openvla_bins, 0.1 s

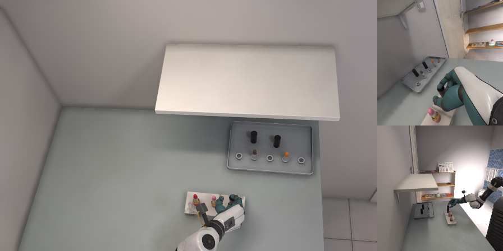R 125 234 1404, -6 -36 93, 99 -17 -1, 10, tips 15 28 125, 16 64 125, 7 43 74, -10 40 66, -21 39 59. Base. Camera 1438, -10 -52 -85

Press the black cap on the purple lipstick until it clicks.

128 130 130 128 128 128 28 128 128 128 128 128 128 128 128 128 128 128 128 128 128 128 128 128 128
